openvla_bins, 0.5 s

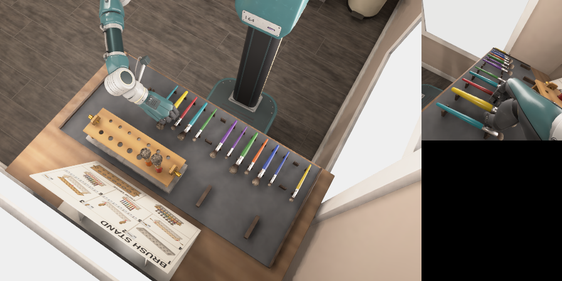R -141 -99 1162, 20 23 95, 84 45 -29, 12, tips 15 28 124, 15 66 126, 6 44 74, -10 40 66, -21 39 60. Base. Camera 1083, 6 -38 -92

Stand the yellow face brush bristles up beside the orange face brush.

128 128 129 128 128 128 13 128 131 128 129 123 128 128 128 128 128 128 128 128 128 128 128 128 128
